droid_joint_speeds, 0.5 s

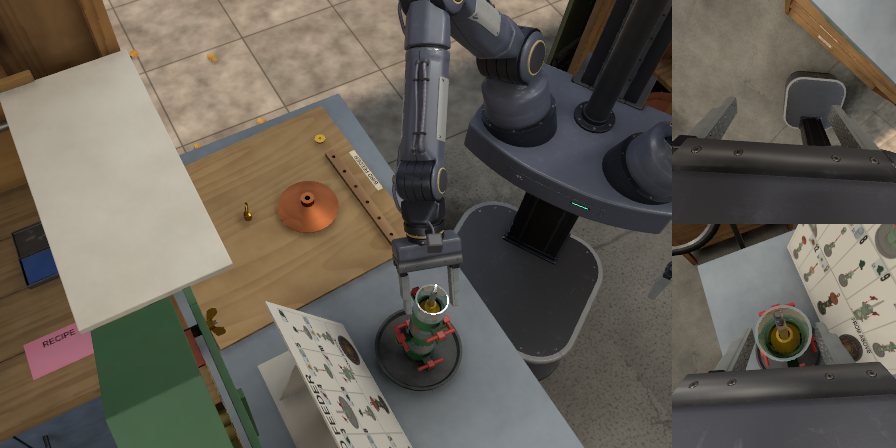R joints 5 36 15 95 -8 20 -37, 598 -92 225, 47 43 -77, 68 -74 0, 72. L joints -8 12 -9 98 -19 70 5, 424 282 301, 0 0 -100, 0 -100 0, 110. Torso joints 585. Base. Camera 1114 30 1306, -45 -27 -85, -53 85 0

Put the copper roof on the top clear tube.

[0.15, -0.17, 0.09, 0.17, 0.04, 0.02, -0.09, 0.34, 0.00, 0.00, 0.00, 0.00, 0.00, 0.00, 0.00, 0.00, 0.000, 0.000, 0.000, 0.000]
